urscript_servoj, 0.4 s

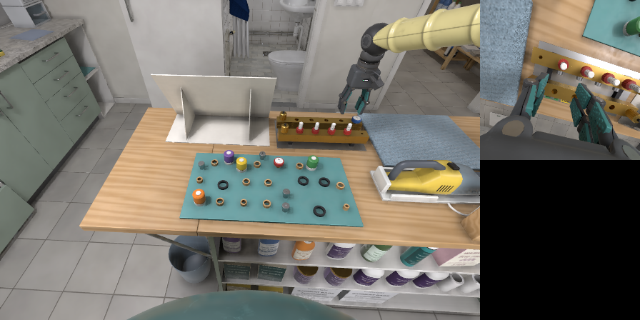R joints 129 40 29 81 -53 -66 22, 848 -440 148, 0 0 -100, 8 100 0, 52. Torso joints 653. Base. Camera 131 -5 623, 70 -3 -72, -4 -100 0
servoj([2.2525, 0.6925, 0.4994, 1.4146, -0.9230, -1.1475, 0.3798])
rq_move(137)
set_torso([0.653])
set_base([0.000, 0.000, 0.0000])

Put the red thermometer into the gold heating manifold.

servoj([2.3374, 0.6410, 0.4898, 1.6584, -0.9403, -1.0639, 0.5958])
set_torso([0.652])
set_base([0.000, 0.000, -0.0001])
